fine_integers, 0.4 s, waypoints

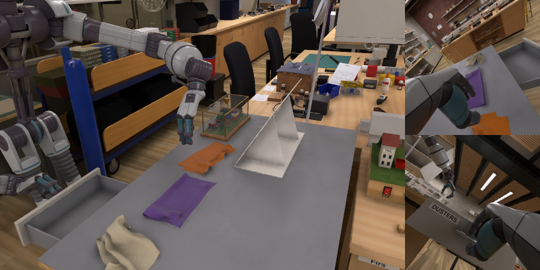R 309 -210 772, 88 -2 -47, 47 -1 88, 25, tips 22 36 153, 30 81 154, 6 80 155. L 758 67 998, 0 0 -100, -24 97 0, 42, tips 21 -27 153, 30 -89 155, 6 -89 154. Base. Camera 1278 -839 1506, -41 80 -44, 90 44 -3
30937,-20994,77226,15718,15481,9217,2451,2159,3556,15277,3039,8072,15450,590,8022,15482,75783,6682,99832,3802,-31154,73,4158,2090,-2708,15330,2981,-8885,15480,584,-8926,15441,0,0,0

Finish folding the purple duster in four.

28497,-21328,79810,15899,15726,9159,2999,2160,3247,15378,2938,8312,15452,591,8335,15473,76262,6147,99631,5166,-30946,72,4029,2090,-2807,15330,2976,-8868,15477,585,-8874,15440,-19,0,-2
